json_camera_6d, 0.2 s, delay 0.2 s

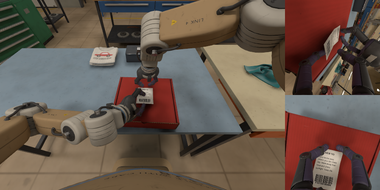R 18 -53 554, -4 36 93, 99 -11 9, 19, tips 0 -18 145, 0 18 145. L 3 19 470, 44 -25 86, -2 -96 -27, 30, tips 0 21 146, 0 -25 146. Base. Head 0 52. Camera 485, 0 -61 -79
{"right": {"position": [0.018, -0.053, 0.554], "rotation": [-0.135, -0.925, 0.355, 0.990, -0.112, 0.086], "gripper": 0.019, "thumb": [0.000, -0.018, 0.145], "index": [0.000, 0.018, 0.145]}, "left": {"position": [0.003, 0.019, 0.470], "rotation": [-0.898, -0.102, 0.429, -0.021, -0.962, -0.272], "gripper": 0.030, "thumb": [0.000, 0.021, 0.146], "index": [0.000, -0.025, 0.146]}, "base": [0.000, 0.000, 0.000], "head": [-0.001, 0.907]}

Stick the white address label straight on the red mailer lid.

{"right": {"position": [0.018, -0.052, 0.557], "rotation": [-0.136, -0.925, 0.356, 0.990, -0.113, 0.084], "gripper": 0.036, "thumb": [0.000, -0.028, 0.147], "index": [0.000, 0.025, 0.147]}, "left": {"position": [-0.023, 0.009, 0.467], "rotation": [-0.923, -0.102, 0.371, -0.023, -0.948, -0.318], "gripper": 0.044, "thumb": [0.000, 0.028, 0.146], "index": [0.000, -0.033, 0.146]}, "base": [0.000, 0.000, 0.000], "head": [-0.001, 0.907]}
